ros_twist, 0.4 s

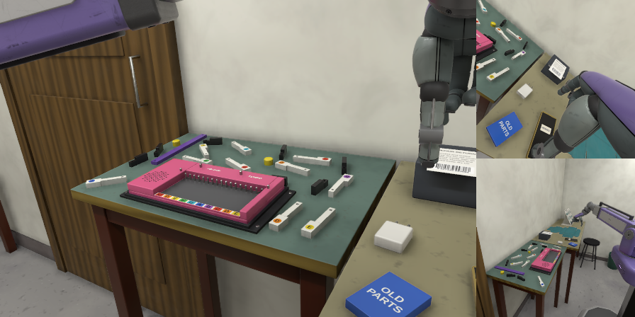R 419 -469 1091, 1 0 -100, 99 -11 1, 59, tips 15 -6 122, 16 100 120, 6 36 87, -9 31 78, -18 32 71. Base. Camera 31 -453 1214, 83 42 -37, 43 -90 -7

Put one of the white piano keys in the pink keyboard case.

twist: {linear: {x: 0.135, y: 0.103, z: -0.119}, angular: {x: -0.05, y: -0.08, z: -1.32}}
gripper: {position: 0.038}
thumb: {thumb_x: 0.000, thumb_y: 0.033, thumb_z: 0.000}
index: {index_x: -0.002, index_y: -0.022, index_z: 0.004}
middle: {middle_x: 0.000, middle_y: 0.000, middle_z: 0.000}
ring: {ring_x: 0.000, ring_y: 0.000, ring_z: 0.000}
little: {little_x: 0.000, little_y: 0.000, little_z: 0.000}
cmd_vel: {linear: {x: 0.000, y: 0.000}, angular: {z: 0.000}}
